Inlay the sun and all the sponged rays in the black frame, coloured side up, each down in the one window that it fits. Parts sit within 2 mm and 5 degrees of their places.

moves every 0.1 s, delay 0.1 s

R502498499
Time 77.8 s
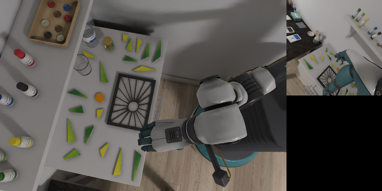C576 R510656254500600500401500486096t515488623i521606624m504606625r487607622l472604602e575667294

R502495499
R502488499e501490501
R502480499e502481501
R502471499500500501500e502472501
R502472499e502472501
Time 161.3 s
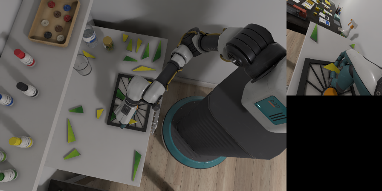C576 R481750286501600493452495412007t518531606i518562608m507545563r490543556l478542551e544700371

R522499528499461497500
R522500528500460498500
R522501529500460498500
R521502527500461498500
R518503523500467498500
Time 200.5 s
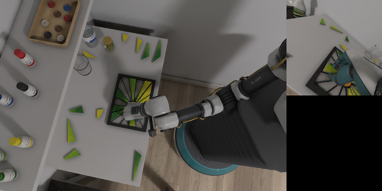C576 R482751284498600491400498505008t515530624i515564626m507545566r490542559l478541554e585719301

Rt500496500i500503500
hold
Rt500499500i500502500m500499503r500499503l500499502
Rm500498504r500499504l500499504
Rm500499504r500499504
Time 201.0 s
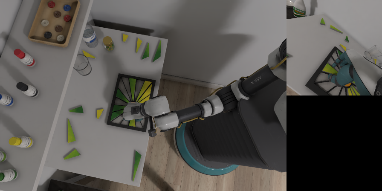C576 R482751284498600491400498505013t515527624i515567626m507543569r490541561l478540555e585719301

Rt500499500m499499503r500499504l501499503
Rm499500502r500499503l501499502
Rm500500502r500500502l500500501
Rm500500502r500500501l500500501
Rm500501502r500500501
R501495500
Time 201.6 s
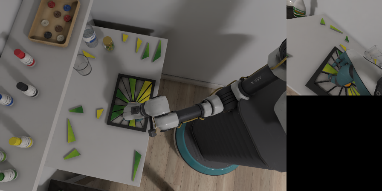C576 R482751284498600491400498505014t515526624i516568626m506543573r490540565l479539559e585719301

R501488501m500501501
R500481510t500499500i500501499
R498476526500501500500
R496475543499502500500i499501500
R495477556499502500500
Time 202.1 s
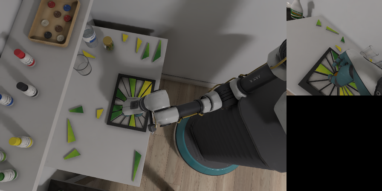C576 R481743294497600491400498507015t515525624i515569625m506544574r490540566l479539559e582719309

R495482561499502500500
R495485562499503500500
R495488561
R495490561500502500500
R494492561499503500500
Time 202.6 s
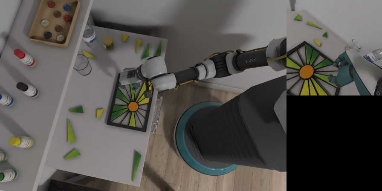C576 R478736325497599490401498510016t515525624i515569626m506544574r490540566l479539559e579713343

R494495561499503500500
R494498562499503500500
R495501561
R495503561500503501500
R494506561500503501500
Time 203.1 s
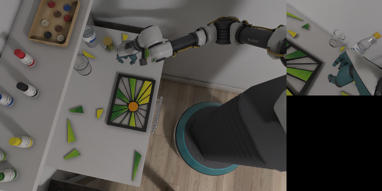C576 R475737356497599488401499515016t515525624i515569626m506544574r490540566l479539559e581696372

R494510561499503501500
R494513562
R495518560500503500500
R495523555500503500500
R496523541
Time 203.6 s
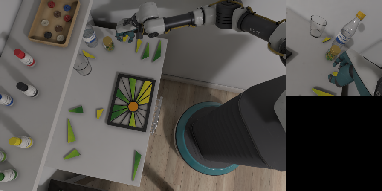C576 R472745386496599487402499519016t515525624i515569626m506544574r490540566l479539559e578688378

R498518522
R500509506
hold
hold
R501498499
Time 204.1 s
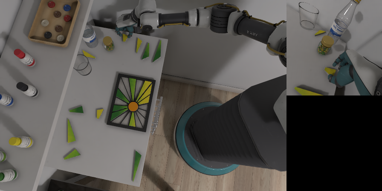C576 R472750392496599487402498520016t515525624i515569626m506544574r490540566l479539559e575689375

hold
hold
R501503499500501500500
R502508499
R502509499
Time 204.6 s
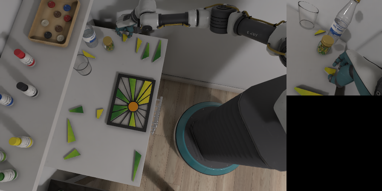C576 R472752393496599487402499521016t515525624i515569626m506544574r490540566l479539559e575690373

R501507498
R501504499
R501501499
R501499499
hold
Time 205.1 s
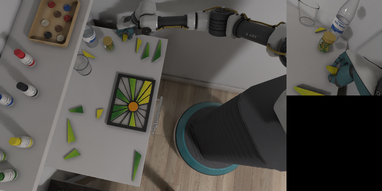C576 R472755393496599487402499521016t515525624i515569626m506544574r490540566l479539559e574691372

Rt500504501i500494500
hold
Rt500505500i500494500
Rt500507500i501495500
Rt501505499i501496499
Rt500508497i501492497m500500498r500500498l500500499
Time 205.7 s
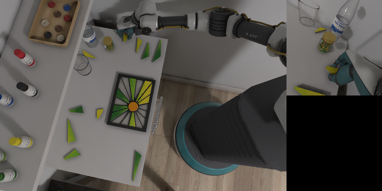C576 R472755393496599487402499521010t515528625i515564626m506544574r490540566l479539559e574691372

Rt501512496i502488496m500500497r500500497l501500497
Rt501513496
Rm500500497r500500497
Rm500500497r500500497l501500498
Rm500500497l500500498
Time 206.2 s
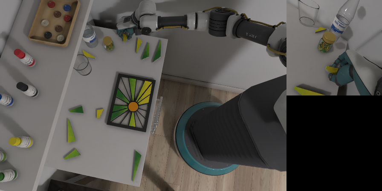C576 R472755393496599487402499521009t515529624i516563625m507544569r490540561l479539556e574691372

Rm500500497r500500497l500500498
Rm500500497l500500498
Rm500500497r500501497l500501498
R501492499500501501500
R501481498m500500497l500501498
R503473489501504500500r499501498
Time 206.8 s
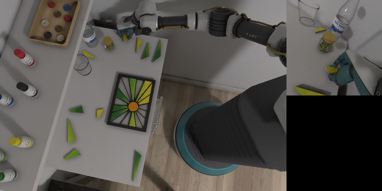C576 R472754393495599487402498521009t515529624i516563625m507544565r491541558l479540553e575690374

R505472473502509499500
R508479457504515498500
R509488445504520498500t502512497m500501499r500502499l500501499
R510494439505523498500
R509497437505523498500
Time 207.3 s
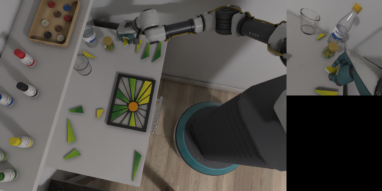C576 R475744375495600493410498543009t515529624i516563625m507545563r490543556l478541551e581699369

R508497436504523497500
R508497435504524497500
R508497441504522496500
R507497452503517496500
R505498467502511497500
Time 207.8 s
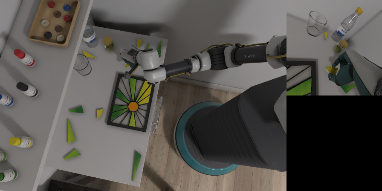C576 R479743346498600502433498574009t515529624i516563625m507545563r490543556l478542551e574714333

hold
R502499495
hold
hold
hold
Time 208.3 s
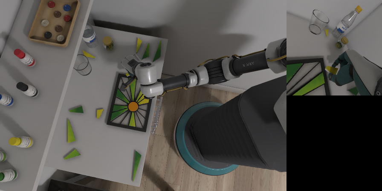C576 R480743340500600503438498578009t515529624i516563625m507545563r490543556l478542551e573714328

hold
hold
R501498499500501500500
hold
hold
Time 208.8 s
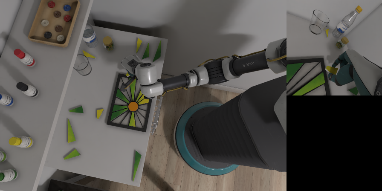C576 R480743340500600503438498579009t515529624i516563625m507545563r490543556l478542551e573714328

hold
B497499497
B487498487
B478497478
B477496477
